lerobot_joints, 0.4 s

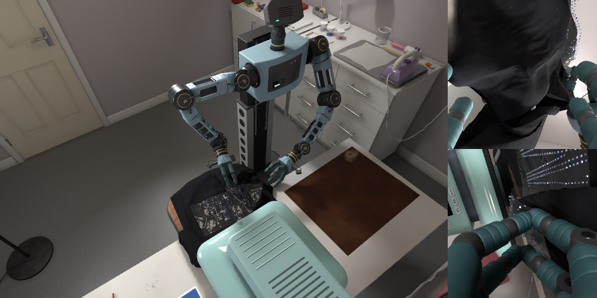R joints 29 103 -107 129 -63 -65 -23, 314 -453 892, 90 -23 -37, -31 25 -92, 0, tips 17 2 129, 19 11 134, -19 4 132, -19 -5 132. L joints 36 2 -89 65 -17 13 -128, 358 -252 819, 11 -97 -23, 2 -23 97, 102, tips 19 53 131, 19 -65 128, -19 -55 131, -19 53 131. Torso joints 734. Camera 995 -825 1991, -59 31 -74, 53 85 -7
{"right_j1.pos": 29.3, "right_j2.pos": 103.1, "right_j3.pos": -107.1, "right_j4.pos": 129.0, "right_j5.pos": -63.4, "right_j6.pos": -65.5, "right_j7.pos": -22.8, "right_grip.pos": 0, "right_thumb_x.pos": 17.5, "right_thumb_y.pos": 2.2, "right_thumb_z.pos": 128.8, "right_index_x.pos": 18.6, "right_index_y.pos": 11.3, "right_index_z.pos": 133.9, "right_middle_x.pos": -18.6, "right_middle_y.pos": 3.8, "right_middle_z.pos": 132.4, "right_ring_x.pos": -18.6, "right_ring_y.pos": -5.5, "right_ring_z.pos": 132.2, "left_j1.pos": 36.0, "left_j2.pos": 2.4, "left_j3.pos": -88.9, "left_j4.pos": 65.0, "left_j5.pos": -16.7, "left_j6.pos": 13.4, "left_j7.pos": -127.8, "left_grip.pos": 91, "left_thumb_x.pos": 18.6, "left_thumb_y.pos": 52.8, "left_thumb_z.pos": 131.3, "left_index_x.pos": 18.6, "left_index_y.pos": -65.2, "left_index_z.pos": 127.8, "left_middle_x.pos": -18.6, "left_middle_y.pos": -54.9, "left_middle_z.pos": 130.8, "left_ring_x.pos": -18.6, "left_ring_y.pos": 53.0, "left_ring_z.pos": 131.0, "t1.pos": 734.1}

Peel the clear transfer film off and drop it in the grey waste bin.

{"right_j1.pos": 29.4, "right_j2.pos": 103.0, "right_j3.pos": -107.1, "right_j4.pos": 128.8, "right_j5.pos": -63.3, "right_j6.pos": -65.4, "right_j7.pos": -22.8, "right_grip.pos": 0, "right_thumb_x.pos": 18.7, "right_thumb_y.pos": 21.1, "right_thumb_z.pos": 115.9, "right_index_x.pos": 18.6, "right_index_y.pos": -29.5, "right_index_z.pos": 105.6, "right_middle_x.pos": -18.6, "right_middle_y.pos": -32.5, "right_middle_z.pos": 104.6, "right_ring_x.pos": -18.6, "right_ring_y.pos": 29.0, "right_ring_z.pos": 106.0, "left_j1.pos": 35.8, "left_j2.pos": 2.4, "left_j3.pos": -88.8, "left_j4.pos": 65.0, "left_j5.pos": -16.8, "left_j6.pos": 13.3, "left_j7.pos": -127.9, "left_grip.pos": 81, "left_thumb_x.pos": 18.6, "left_thumb_y.pos": 52.8, "left_thumb_z.pos": 131.2, "left_index_x.pos": 18.6, "left_index_y.pos": -54.0, "left_index_z.pos": 130.5, "left_middle_x.pos": -18.6, "left_middle_y.pos": -53.6, "left_middle_z.pos": 131.1, "left_ring_x.pos": -18.6, "left_ring_y.pos": 53.3, "left_ring_z.pos": 130.9, "t1.pos": 734.2}
